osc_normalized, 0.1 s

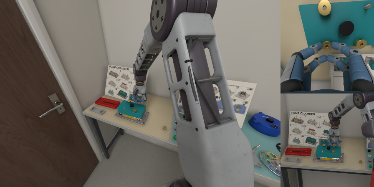R 838 -15 99, 0 0 -100, 66 75 0, 19, tips 18 -18 146, 18 17 146, -18 5 142, -18 -7 142. Base. Head -18 33. Camera 297 162 541, 80 -26 -54, -31 -95 0

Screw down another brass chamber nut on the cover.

[-0.024, -0.009, 0.000, 0.000, 0.000, -0.339, 0.93, 0.003, 0.009, -0.004, 0.000, -0.015, -0.009, 0.000, -0.011, -0.009, 0.000, 0.015, -0.009, 0.000, 0.000, 0.000, 0.000, 0.000]
